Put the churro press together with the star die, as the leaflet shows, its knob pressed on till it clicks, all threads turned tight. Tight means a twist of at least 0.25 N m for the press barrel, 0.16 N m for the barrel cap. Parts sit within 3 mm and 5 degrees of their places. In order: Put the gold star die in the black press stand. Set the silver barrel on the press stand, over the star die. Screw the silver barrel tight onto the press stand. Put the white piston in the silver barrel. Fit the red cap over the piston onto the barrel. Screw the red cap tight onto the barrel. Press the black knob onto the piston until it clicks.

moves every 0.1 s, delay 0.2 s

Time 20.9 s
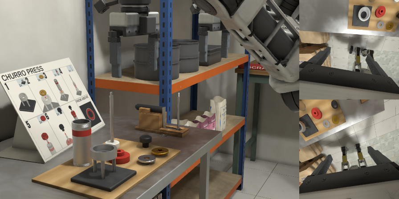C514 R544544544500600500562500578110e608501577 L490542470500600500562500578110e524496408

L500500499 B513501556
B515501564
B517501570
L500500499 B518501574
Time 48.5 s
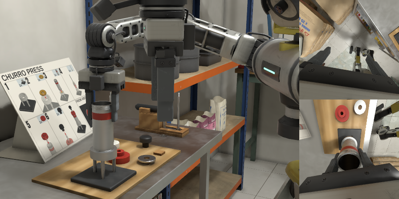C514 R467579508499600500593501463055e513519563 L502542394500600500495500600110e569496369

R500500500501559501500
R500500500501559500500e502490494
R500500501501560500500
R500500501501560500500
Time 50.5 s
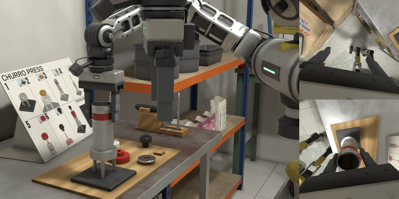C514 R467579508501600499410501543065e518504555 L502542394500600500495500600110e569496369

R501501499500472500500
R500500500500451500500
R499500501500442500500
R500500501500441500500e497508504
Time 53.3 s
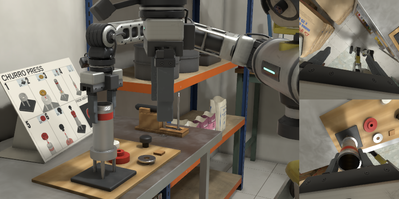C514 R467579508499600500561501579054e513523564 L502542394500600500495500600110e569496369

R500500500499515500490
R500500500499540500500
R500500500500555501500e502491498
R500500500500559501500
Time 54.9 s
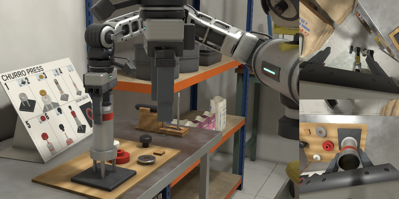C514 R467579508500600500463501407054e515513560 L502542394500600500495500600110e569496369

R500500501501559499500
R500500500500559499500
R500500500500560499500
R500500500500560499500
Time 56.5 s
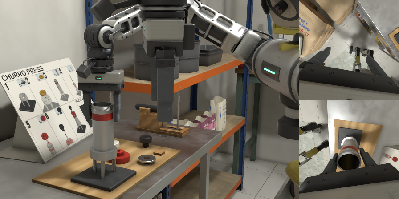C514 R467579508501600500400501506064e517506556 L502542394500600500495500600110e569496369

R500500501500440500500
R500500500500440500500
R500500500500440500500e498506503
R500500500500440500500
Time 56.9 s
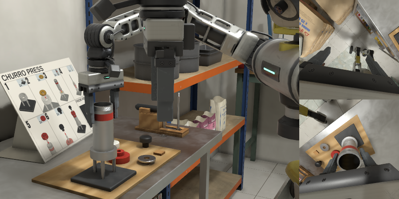C514 R467579508501600501433501425064e515510559 L502542394500600500495500600110e569496369

R500500500500440500500
R499500500500441500500
R499500500500441500500
R500500499500440500500
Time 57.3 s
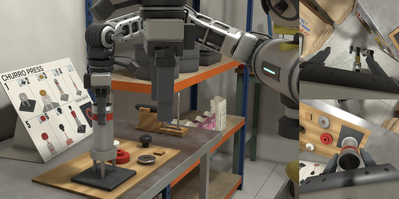C514 R467579508500600501517501401064e514514561 L502542394500600500495500600110e569496369

R500500500500440500500e499506503
R500500500500440500500
R500500500500440500500
R500501500500440500500
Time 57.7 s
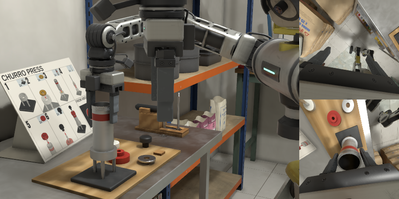C514 R467579508499600501588502452064e514517563 L502542394500600500495500600110e569496369

R500500500500440500500e499505502
R500500499500441500500
R500500499500441500500
R500500500500456500500
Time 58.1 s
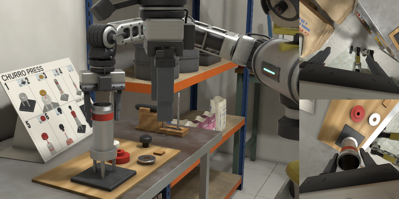C514 R467579508498600499587502548064e513521564 L502542394500600500495500600110e569496369

R500500501500480500500
R500500500500495500500
hold
R500500500500500500460
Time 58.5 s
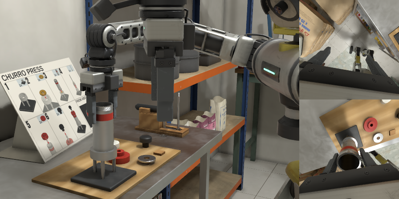C514 R467579508499600499561502579064e513523565 L502542394500600500495500600110e569496369

R500500500500500500460
R500500500500500500460
R500500500500501500490
R500500500500501500490
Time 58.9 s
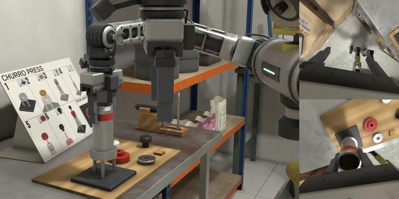C514 R467579508499600499561501579055e513523564 L502542394500600500495500600110e569496369

R500500500499515500490
R500500500499538501500
R500500500499554501500e502491499
R500500500500558501500
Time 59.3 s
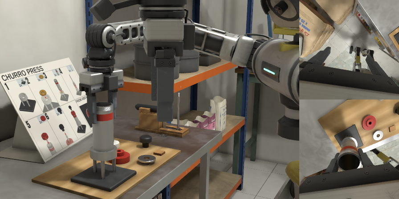C514 R467579508499600500574501567055e513523564 L502542394500600500495500600110e569496369

R500500500500558501500
R500500500500558501500
R500500500500559501500
R500500500500559501500e502490496
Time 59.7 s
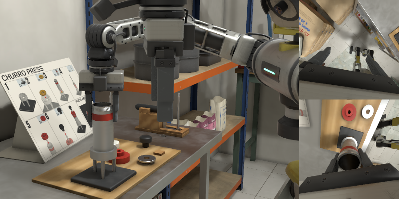C514 R467579508499600500599501488055e513520563 L502542394500600500495500600110e569496369

R500500500500558501500
R500500500501558501500
R500500501501558500500
R500500501501558500500
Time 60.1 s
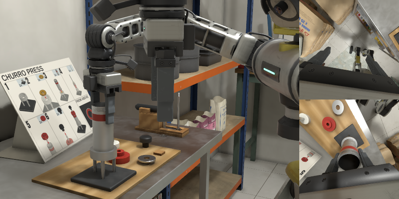C514 R467579508500600501554501416055e514516562 L502542394500600500495500600110e569496369

R500500501501559500500e502489494
R500500500501559500500
R500500500501558500500
R500500501501558499500
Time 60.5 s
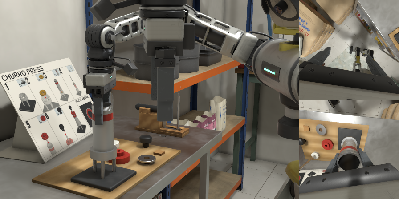C514 R467580508500600501470501405055e515513561 L502542394500600500495500600110e569496369

R500500501501559499500
R500500501501559499500
R500500500500550499500e503490493
R500499501500537499500
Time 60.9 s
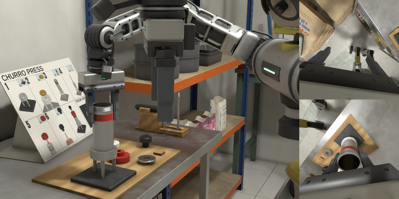C514 R467580508501600500407501462055e516510559 L502542394500600500495500600110e569496369

R500499501500525499500
R500499501500515499500
R500499500500509499500
hold
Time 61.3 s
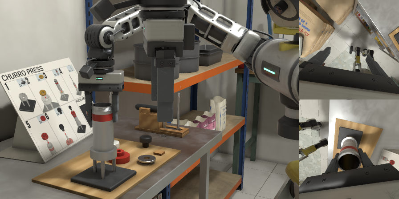C514 R467580508500600500401500511055e517506557 L502542394500600500495500600110e569496369

hold
R500500500500501499512
hold
hold
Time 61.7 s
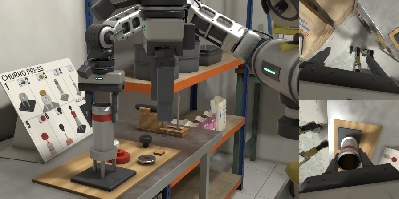C514 R467580508500600500401500515054e517506557 L502542394500600500495500600110e569496369

hold
hold
hold
R500482500500494499500
R500464502500488499500
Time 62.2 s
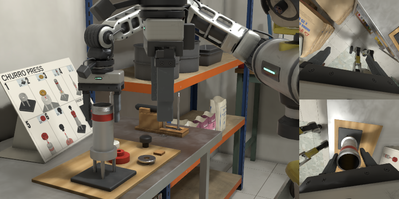C514 R467580508501600500401501516066e517506556 L502542394500600500495500600110e569496369

R500451510500483500500
R501451522500479500500
R500466539500477500500
R500485554500477500500
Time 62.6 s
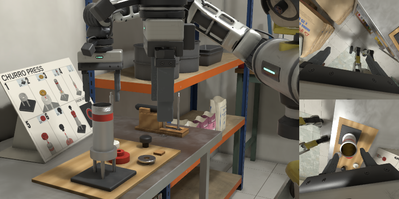C514 R467563511501600500400501496066e519502558 L502542394500600500495500600110e569496369

R500500561500477500500
R500507562500477500500
R500510561501477500500e517512534
R501511561501477500500e517512530
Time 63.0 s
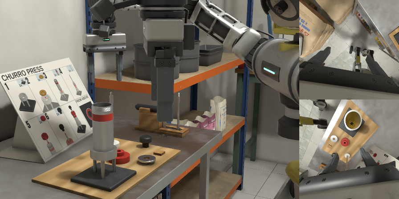C514 R468558534501600500407501462066e526503572 L502542394500600500495500600110e569496369

R500511560500477500500
R500513556500478500500
R500516540501484500500
R500516522501491500500e505516512
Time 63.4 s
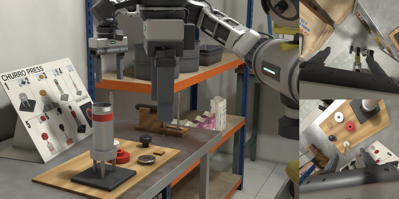C514 R468563560501600500425501433066e533510586 L502542394500600500495500600110e569496369

R500511509501496500500
hold
hold
hold
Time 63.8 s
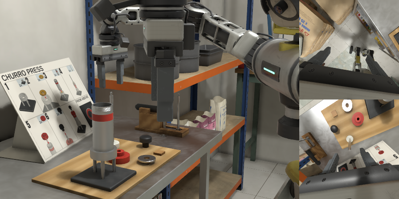C514 R468568569501600501434502425066e536516592 L502542394500600500495500600110e569496369

hold
R500511499500500500472
R500523499
R499530500
R500531500
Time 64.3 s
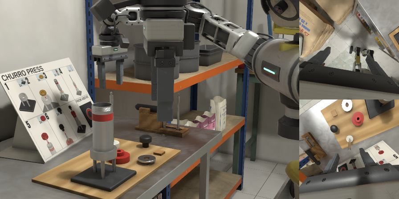C514 R468571569501600502434502425038e535518592 L502542394500600500495500600110e569496369

R500526500
R500519500
R500510500
hold
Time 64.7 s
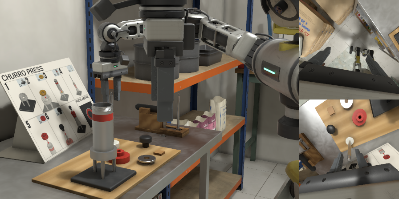C514 R468582569501600501434502425038e535521593 L502542394500600500495500600110e569496369

R500500500
hold
hold
R500500500500500500462
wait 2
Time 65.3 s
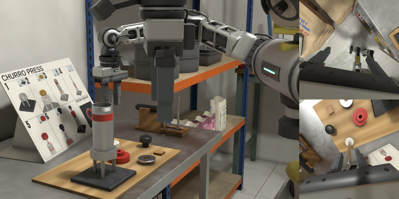C514 R468585569501600501434502425038e534522593 L502542394500600500495500600110e569496369

hold
hold
hold
R500483500500492500500
R500464500500483500500
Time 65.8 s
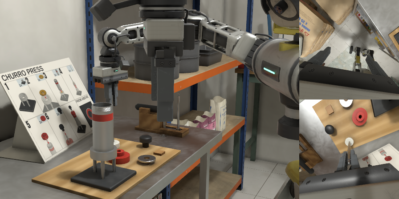C514 R468585569501600501434502425011e534522593 L502542394500600500495500600110e569496369

R500448498500475500500
R500441494500470500500e501479491
R499441484500468500500e497477486
R500445473500468500500e493478482
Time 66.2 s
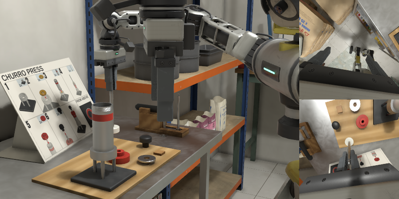C514 R468568569501600501458502409011e535518593 L502542394500600500495500600110e569496369

R500454461500468500500e489481478
R500463452500468500500e487482473
R499469447500468500500e486483470
R499470446500468500500e485484467
